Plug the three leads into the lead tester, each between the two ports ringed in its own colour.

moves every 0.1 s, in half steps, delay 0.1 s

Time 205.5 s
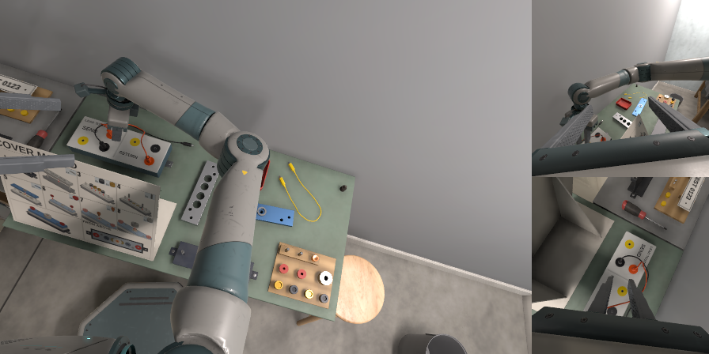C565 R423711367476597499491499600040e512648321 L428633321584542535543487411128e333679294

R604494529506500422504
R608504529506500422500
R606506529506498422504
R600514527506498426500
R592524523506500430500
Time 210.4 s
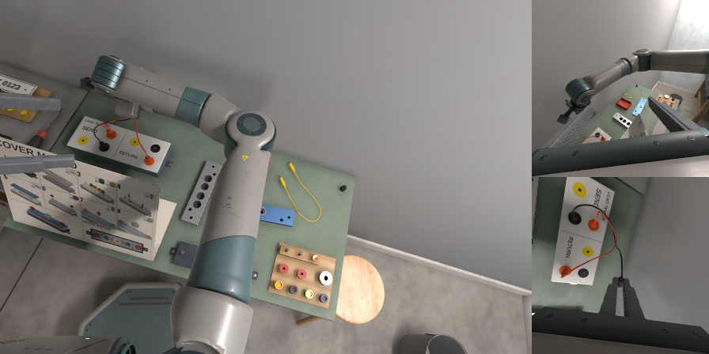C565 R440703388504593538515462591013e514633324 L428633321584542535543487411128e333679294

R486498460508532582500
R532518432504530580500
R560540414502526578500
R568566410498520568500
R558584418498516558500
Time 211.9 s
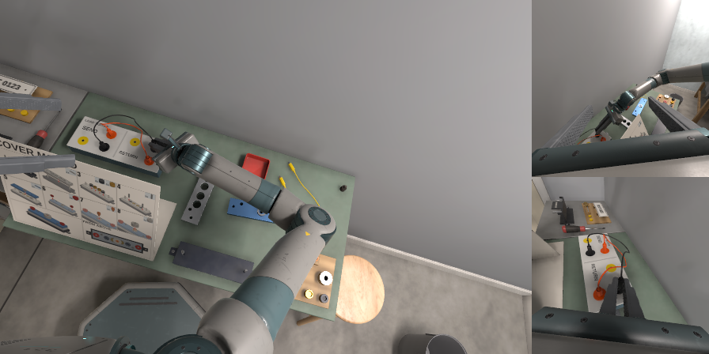C565 R446724367442565549565500576013e556671288 L428633321584542535543487411128e333679294

hold
R498498498
R496498498
hold
hold
hold
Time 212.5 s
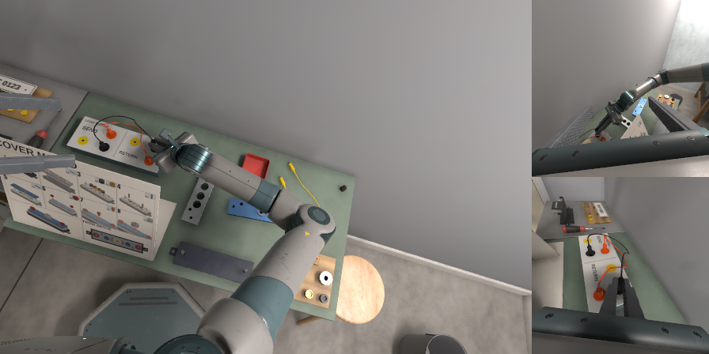C565 R446724367442565549564500576013e556671289 L428633321584542535543487411128e333679294

hold
R498502498
R498508498
R500512498
R500514498
R500514498
R500514498
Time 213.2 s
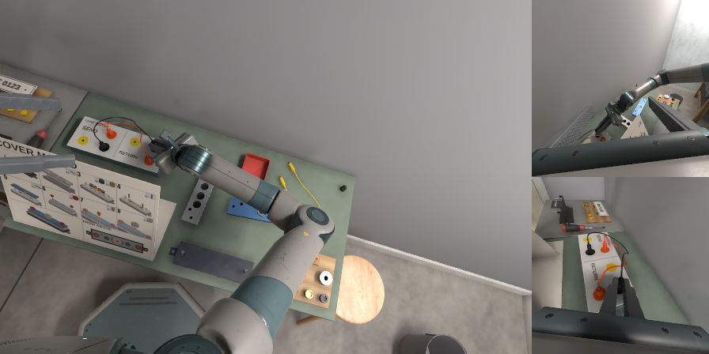C565 R445726367442565549564500576013e556672288 L428633321584542535543487411128e333679294

R500512498
R500512498
R500514498
R500516498
R500518498
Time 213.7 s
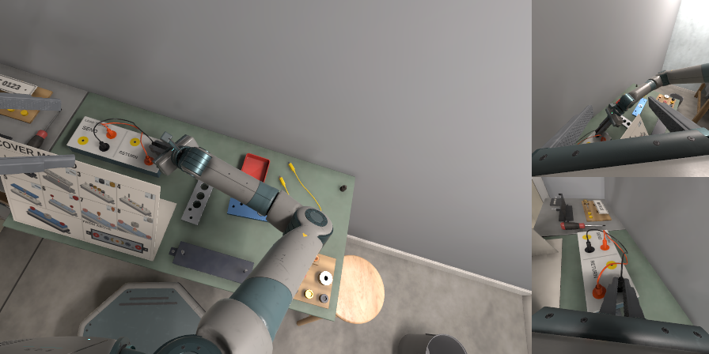C565 R446729367442565549564500576013e555673288 L428633321584542535543487411128e333679294

R500520498e494502504
R498522498e492502506
R498522498
R498526498
R498532498
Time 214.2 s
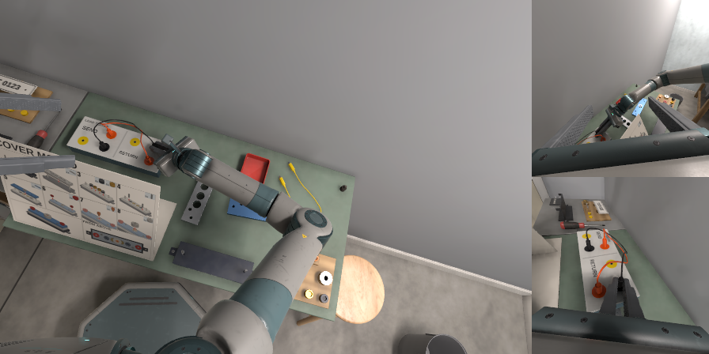C565 R446730367441564550564500576013e555674287 L428633321584542535543487411128e333680294

R500536498
R498500500498500498500
hold
hold
hold
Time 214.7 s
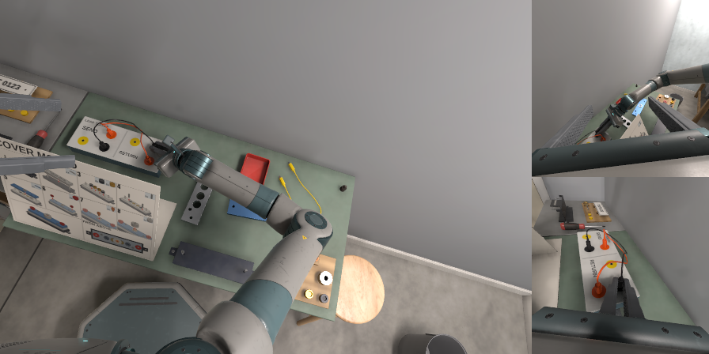C565 R446730367441563550564500577013e555674287 L428633321584542535543487411128e333680294

hold
hold
R500498498
hold
hold
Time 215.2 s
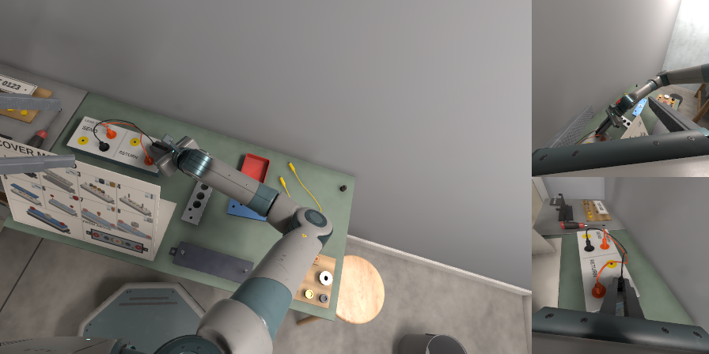C565 R445730367441564549564500577013e555674287 L428633321584542535543487411128e333679294

hold
R498498498500500500513
hold
R498500498498500498500
hold
R500500498
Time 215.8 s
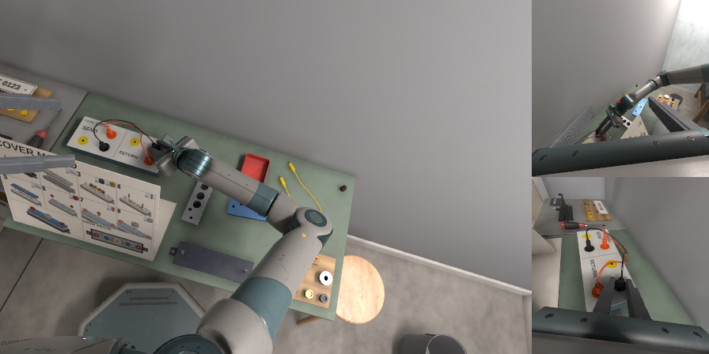C565 R445730367441564549564500577026e555674287 L428633321584542535543487411128e333679294

hold
R500498496500502500500
R506486492498504502500
R516472484494508504500
R536448474488516510500
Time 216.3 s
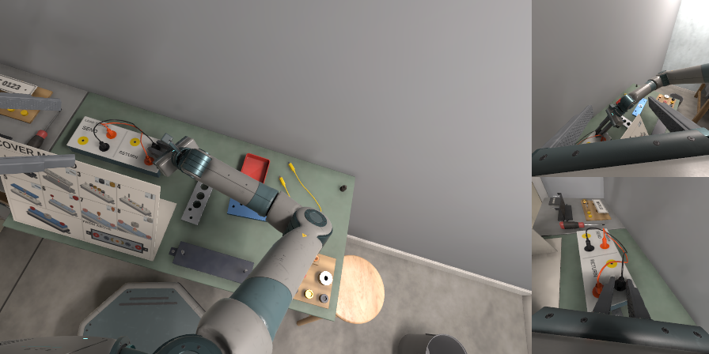C565 R446730367442565549565501576026e555674287 L428633321584542535543487411128e333679294

R556430464480526516503
R584418458468542526500
R606418459458556536500
R622432463452566544500
R626448471448572548503e576464420
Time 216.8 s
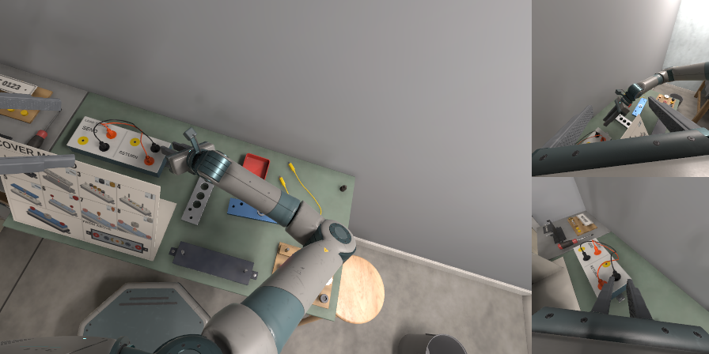C565 R461715360445566551581526553029e567670279 L428633321584542535543487411128e333679294

R628466477448574550500e570464420
R628476483448576550500e564462422
R628486483450576552500
R628490485450578552505
R630494483452578552500
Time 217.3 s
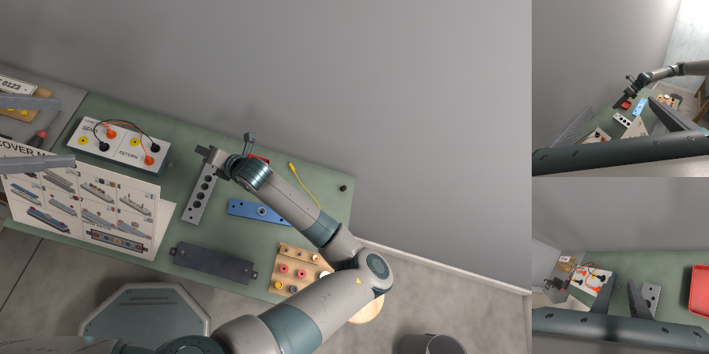C565 R489709356450567555576565490037e582662261 L428633321584542535543487411128e333680294

R632496485452578554500
R634502485454578554500
R634504485456578556505
R636506485458578556500
R636506485458578556500
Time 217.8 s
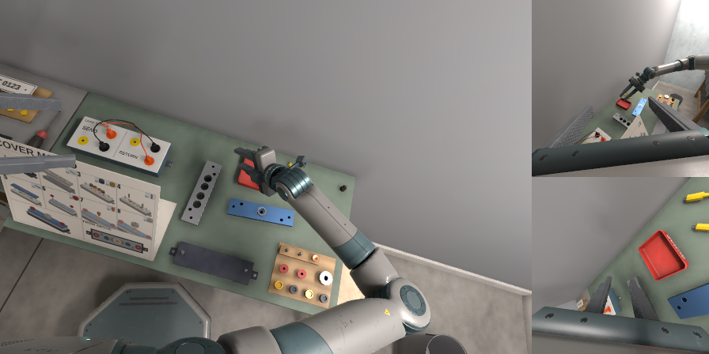C565 R517710353455568558524572435042e592651245 L428633321584542535543487411128e333680294

R642504485458578556500
R644504485460578558505
R650500485462578558500
R654502485464578558500
R650508489466576556500
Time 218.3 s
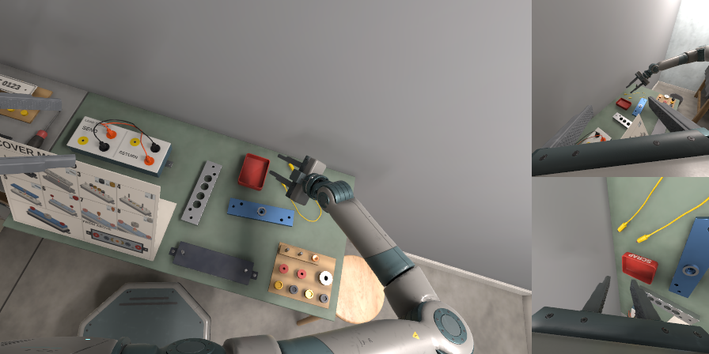C565 R547711350461569561456544422047e599635234 L428633321584542535543487411128e333680294

R636520493470572554503
R602540501474562548500
R568556508480550540500
R534560512486534528500
R512548512492522516500e490550516
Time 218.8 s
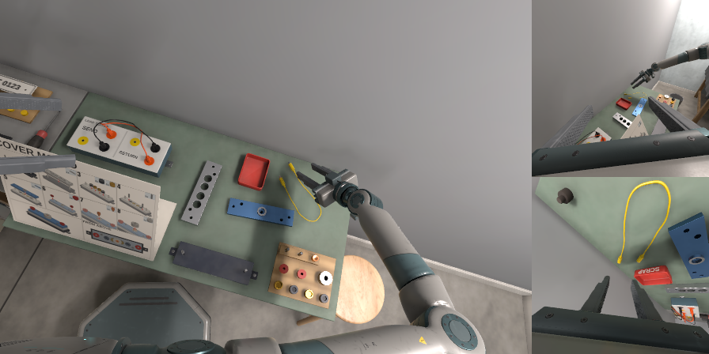C565 R571718350465568564415506447050e599631231 L428633321584542535543487411128e333680294

R502528506e494528514
R496512502498504502500
R498502498
R498498498
hold
